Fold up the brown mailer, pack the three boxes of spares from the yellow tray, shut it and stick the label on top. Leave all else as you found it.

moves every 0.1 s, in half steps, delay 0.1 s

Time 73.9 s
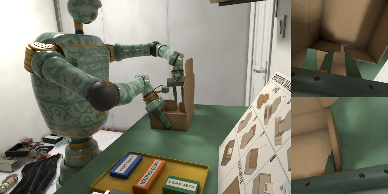C513 R520584459550584480467497406010e466533403 L542570515505600498406506533028e515501582

R506524499496500500500
hold
R506524499
hold
R504524497492500501500
R504524497490500503505
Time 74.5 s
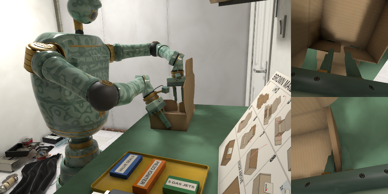C513 R520584459550584480467497406010e466533403 L542570515505600498406506533028e515501582

R505524495488500502500
R505524495488502500500
R505520495
hold
hold
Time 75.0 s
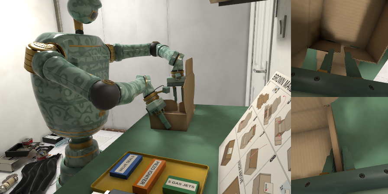C513 R520584459548585477469492405015e467533404 L542570515505600498406506533028e515501582

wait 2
R506522497
hold
R506524497
hold
R507526495
hold
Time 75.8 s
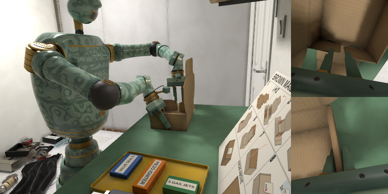C513 R520585459548585477469492405015e467533404 L542570515505600498406506533028e515501582

R507524495
hold
R507524495495504495505
R506524497497504496500
R508526497
R508526497497502496500
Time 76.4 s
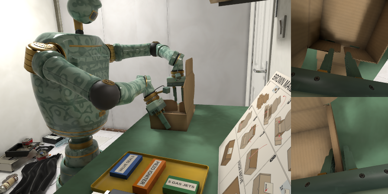C513 R520585459547585477469492405020e467533404 L542570515505600498406506533028e515501582

R508526497
hold
hold
hold
hold
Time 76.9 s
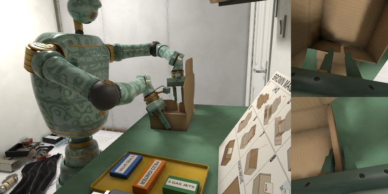C513 R520585459547585478469493405020e467533404 L542570515505600498406506533028e515501582

hold
R508528497
hold
hold
R506530497
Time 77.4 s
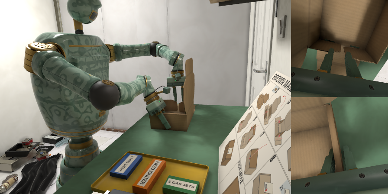C513 R520585459547585478469493405020e467533404 L542570515505600498406506533028e515501582

hold
hold
R506520497497504494500
R506512499499504492500
R506506499499504490500
